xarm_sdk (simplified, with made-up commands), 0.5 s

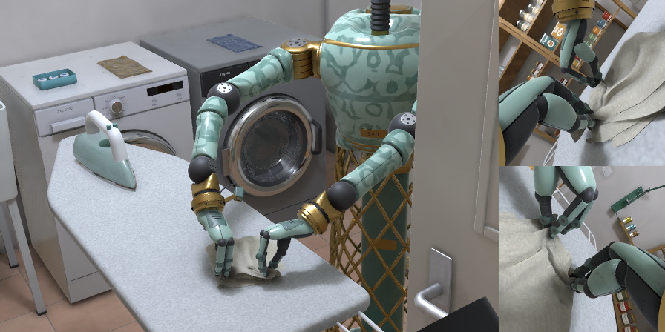R 581 -214 901, 25 1 -97, 77 60 20, 0, tips 12 35 104, 19 44 106, 4 34 103. L 560 -136 904, 41 -27 -87, -56 68 -48, 0, tips 12 -30 106, 18 -39 104, 3 -39 106. Camera 1613 223 1642, -85 -30 -42, -31 95 -6
right.set_servo_cartesian([580.8, -213.7, 900.8, 168.2, 8.1, 126.2])
right.set_gripper_position(0)
right.move_thumb(12.1, 35.3, 103.9)
right.move_index(18.8, 43.6, 106.0)
right.move_middle(3.8, 33.8, 102.6)
left.set_servo_cartesian([559.7, -136.1, 903.7, -151.1, 7.2, -136.5])
left.set_gripper_position(0)
left.move_thumb(11.9, -29.7, 105.7)
left.move_index(18.0, -38.9, 104.4)
left.move_middle(3.4, -38.6, 105.5)

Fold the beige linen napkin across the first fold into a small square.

right.set_servo_cartesian([580.3, -213.3, 901.0, 168.2, 8.1, 126.2])
right.move_thumb(17.2, 65.3, 86.4)
right.move_index(14.4, 17.6, 91.5)
right.move_middle(4.8, 28.3, 98.8)
left.set_servo_cartesian([560.8, -136.0, 904.9, -150.9, 7.4, -136.3])
left.move_thumb(17.1, -66.6, 86.3)
left.move_index(14.1, -17.9, 91.8)
left.move_middle(4.4, -26.6, 98.2)
